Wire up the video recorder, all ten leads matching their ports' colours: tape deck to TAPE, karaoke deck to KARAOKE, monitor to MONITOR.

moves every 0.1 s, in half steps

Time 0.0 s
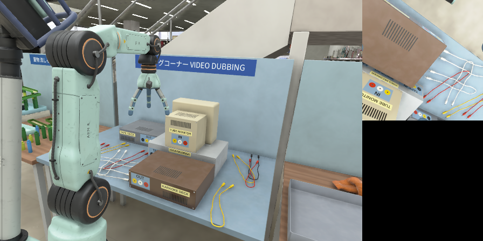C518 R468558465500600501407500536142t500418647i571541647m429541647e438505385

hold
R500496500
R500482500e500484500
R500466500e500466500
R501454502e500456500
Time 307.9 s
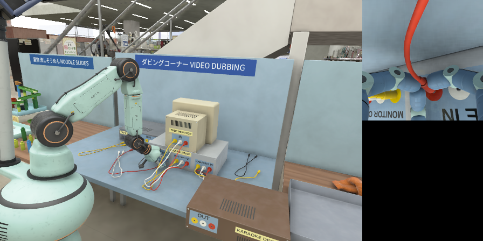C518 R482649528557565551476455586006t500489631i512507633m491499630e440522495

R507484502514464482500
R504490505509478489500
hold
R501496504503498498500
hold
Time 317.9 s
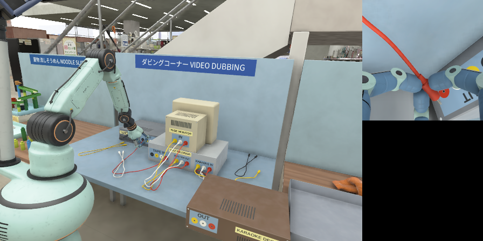C518 R444643571534586537518455588007t500491631i513509631m491503630e409513508

R524506505480506475500
R522512506478506477500
R519524519479506478500
R515530524482506486500
R510526520490504493500
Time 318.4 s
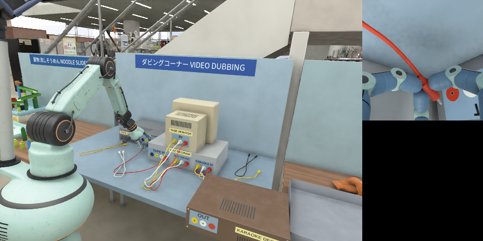C518 R450647574552583519516469594006t500491631i513509631m491503630e406523516

R507516512
R502508506
hold
hold
hold
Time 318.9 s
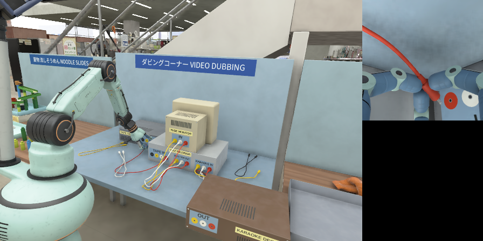C518 R451649576553583517516470594006t500491631i513509631m491503630e406526518

R509502509500498500500
R516506515
R519508519502498499500i490492493m509498495
R518506521502496499500
R518506521
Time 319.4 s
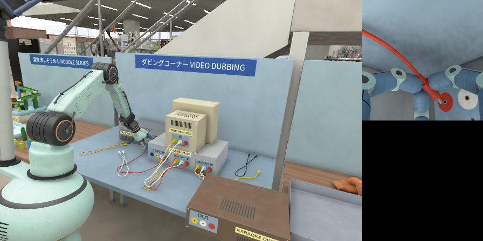C518 R455651581553583519514470594006t500491631i513508632m492503630e408529519

R519508519500496500500
R519506519
R519502516
R511500509
hold
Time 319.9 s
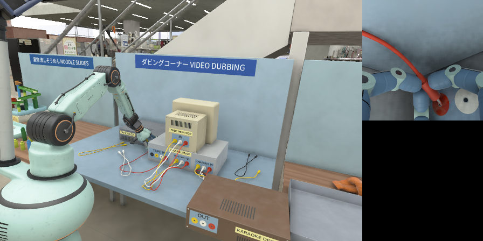C518 R459652584553583520512470594006t500491631i513508632m492503630e410533520

hold
R501500502
R501500502503500500500
R501498502506494498500
R501496502511488495500
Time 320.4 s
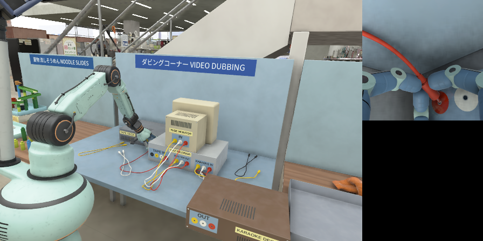C518 R459651584553581524509466594006t500491631i513508632m492503630e411532520

R501492502517482493500
R500490500521478492500
R500488500522476493500
R502486499522476493500
R503486500522476493500
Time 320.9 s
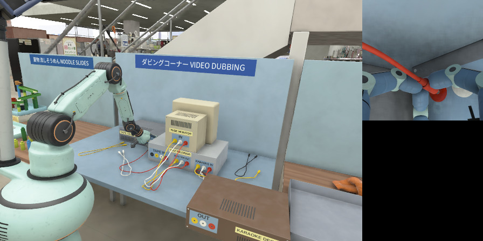C518 R459649584551571549488450586006t500491630i514508632m492501631e413528517

R502488503524474492500
R505488504524474492500t500505498i488493491m508501494
R505488506522476493500
R502490506515484497500
Ri487492489m509502494
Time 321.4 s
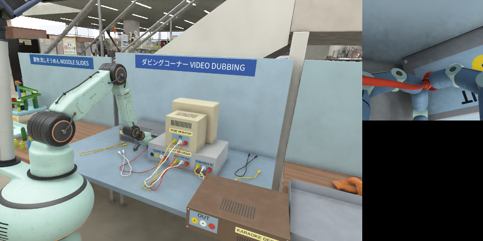C518 R460647585543559568471438573006t500491630i515508633m492501630e419529514

hold
R501498504502500499500
hold
Rt500506498i485491487m511501493
R501500504t500508496i482489484m514500490
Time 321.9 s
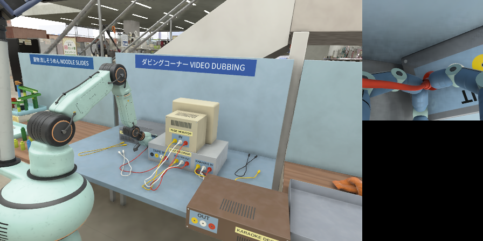C518 R460647585544559568471438573006t500492630i515508633m492501630e420529514

R504504505i481489483m514500489
R504502509m515500489
R506500515
R507498517
R509498519
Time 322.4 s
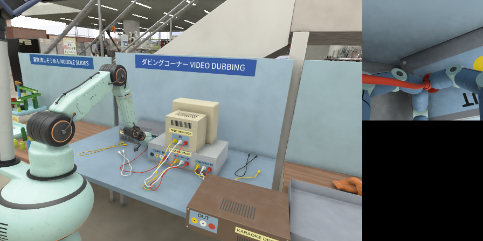C518 R461647586543559568471438573006t500492629i514509633m492501630e420530515

hold
hold
hold
R507498517502502499500t500507498i482488483m515501490
R511498522
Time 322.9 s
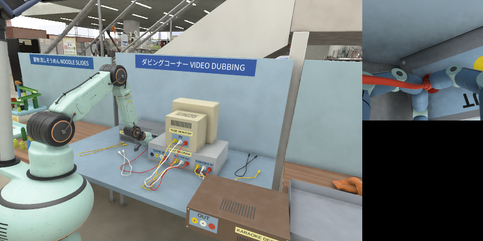C518 R461647586544559568471438573006t500492629i515508632m492501630e420530515

R510498517t500509495i482490487m513496490
R505498511t500507496i486493491m510497492
R505498506t500502499i495497498m503499498
R502498503t500499500i500501500m499501500
R500498500t500497500i502502500m497502500
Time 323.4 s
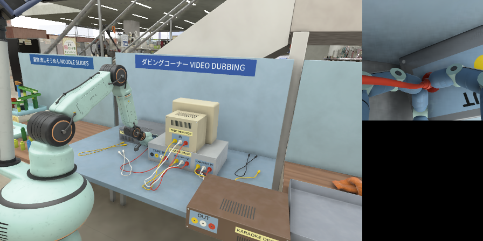C518 R461647586544558568471437572008t500490629i516508632m492502630e420530515

R498498497500502500500t500495501i504503500m495503500
R498494494t500490503i506504500m492506502
R500488493500502503500i504502500m493506502
R505476489497504517500i499500500m495505502
R507468490494506532500t500498501m497503501
